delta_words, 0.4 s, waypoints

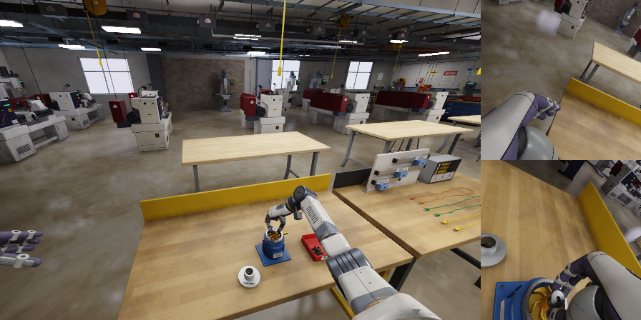R 158 630 649, 0 100 0, -95 0 33, 19, tips 14 28 125, 24 63 126, 6 62 126, -10 40 66, -21 39 59. L -440 331 285, 61 58 53, 72 -14 -68, 96, tips 15 12 123, 21 -106 124, 4 -106 125, -13 -107 122, -28 -104 102. Base. Camera 1644, 0 40 92, 100 0 0

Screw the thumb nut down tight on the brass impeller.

R down 1 cw 25 close 17t502515495i499492497m500495497r500500497l501500497 L right 0 B500500500
